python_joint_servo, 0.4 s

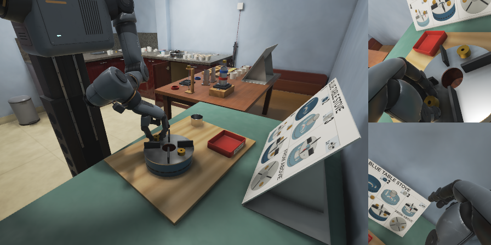R joints 111 35 -66 66 -103 90 -126, 599 68 557, 0 0 -100, 100 0 0, 96, tips 17 -13 122, 29 106 123, 6 107 125, -18 107 121. L joints 16 0 -57 90 -22 -113 108, 443 -5 87, 0 0 -100, -57 -82 0, 15, tips 17 -32 123, 25 -63 125, 6 -65 125, -14 -42 57. Torso joints 779. Camera 823 -386 424, -50 73 -47, 83 56 -1
right.servo_j([1.936, 0.616, -1.159, 1.153, -1.791, 1.565, -2.199])
right.gripper.move(0.096)
right.move_thumb(0.017, -0.013, 0.122)
right.move_index(0.029, 0.106, 0.123)
right.move_middle(0.006, 0.107, 0.125)
right.move_ring(-0.018, 0.107, 0.121)
left.servo_j([0.282, 0.001, -0.999, 1.576, -0.379, -1.975, 1.889])
left.gripper.move(0.015)
left.move_thumb(0.017, -0.032, 0.123)
left.move_index(0.025, -0.063, 0.125)
left.move_middle(0.006, -0.065, 0.125)
left.move_ring(-0.014, -0.042, 0.057)
torso.move(0.779)

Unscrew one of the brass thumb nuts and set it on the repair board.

right.servo_j([1.935, 0.617, -1.159, 1.155, -1.791, 1.565, -2.198])
left.servo_j([0.294, -0.028, -0.987, 1.546, -0.378, -2.012, 1.932])
left.gripper.move(0.019)
left.move_thumb(0.017, -0.030, 0.124)
left.move_index(0.025, -0.066, 0.125)
left.move_middle(0.006, -0.067, 0.125)
left.move_ring(-0.014, -0.041, 0.057)
